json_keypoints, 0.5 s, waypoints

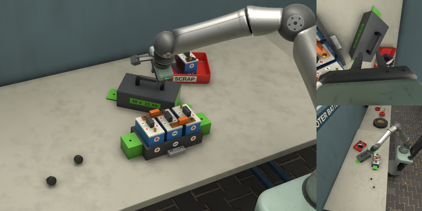R 612 287 999, 48 -15 -87, 87 -8 49, 39. Camera -519 916 1918, 68 -39 -63, -45 -89 6
{"arm": {"points": [554.8, 305.5, 1103.4, 586.3, 289.6, 985.0, 637.4, 284.7, 1013.9]}}

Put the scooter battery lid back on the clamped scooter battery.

{"arm": {"points": [605.6, 312.6, 1082.7, 641.6, 304.9, 964.7, 681.3, 272.5, 993.6]}}
